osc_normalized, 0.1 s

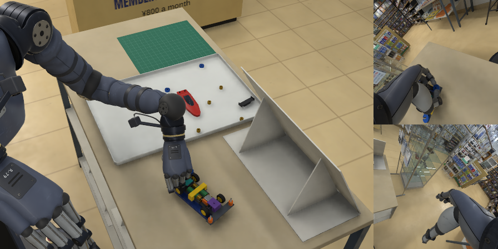R 472 -189 468, 0 0 -100, 100 0 0, 96, tips 15 -12 123, 21 106 124, 4 106 125, -13 107 122, -28 104 102. L 432 246 38, 0 0 -100, -51 86 0, 5, tips 18 -32 107, 18 -60 108, 6 -44 64, -10 -41 58, -22 -41 52. Base. Camera 789 -418 1010, -30 65 -70, 91 42 0

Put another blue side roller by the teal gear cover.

[0.000, 0.000, 0.000, 0.000, 0.000, 0.000, -1.00, 0.000, 0.000, 0.000, 0.000, 0.000, 0.000, 0.000, 0.000, 0.000, 0.000, 0.000, 0.000, 0.000, 0.000, 0.000, 0.001, -0.001, -0.013, 0.000, 0.000, 0.000, 1.00, 0.000, 0.000, 0.000, 0.000, 0.000, 0.000, 0.000, 0.000, 0.000, 0.000, 0.000, 0.000, 0.000, 0.000, 0.000, 0.000, 0.000, 0.000]
